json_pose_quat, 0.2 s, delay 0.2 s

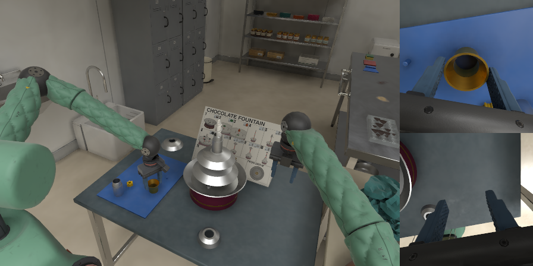R 708 -445 271, 1 0 -100, 1 -100 0, 54. L 640 80 50, 0 0 -100, -93 37 0, 59. Base. Camera -51 -490 885, 76 37 -54, 46 -89 3
{"right": {"position": [0.708, -0.445, 0.271], "rotation": [0.000, -1.000, -0.003, -0.003], "gripper": 0.054}, "left": {"position": [0.640, 0.080, 0.050], "rotation": [0.000, -0.562, 0.827, 0.001], "gripper": 0.059}, "base": [0.000, 0.000, 0.000]}

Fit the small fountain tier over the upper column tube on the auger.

{"right": {"position": [0.706, -0.442, 0.270]}, "left": {"position": [0.640, 0.079, 0.053], "rotation": [0.001, -0.563, 0.826, 0.000], "gripper": 0.073}}
